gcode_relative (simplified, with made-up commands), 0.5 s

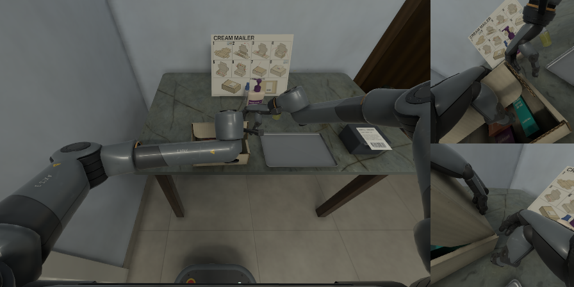R 661 -128 808, -19 32 -93, 75 66 8, 55, tips 17 11 123, 27 82 125, 6 82 125, -16 83 121. L 588 -50 848, 17 0 -99, -99 0 -17, 71, tips 17 -4 123, 28 -93 124, 6 -92 124, -16 -89 121. Base. Head 0 50. Camera 127 1 1331, 64 0 -76, 0 -100 0

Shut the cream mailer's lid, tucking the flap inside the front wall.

T1 G91 G1 X-33.4 Y-13.4 Z72.7 A4.1 B-0.9 C8.5 S54.5
T2 G91 G1 X0.0 Y0.0 Z0.0 A0.0 B0.0 C0.0 S56.4
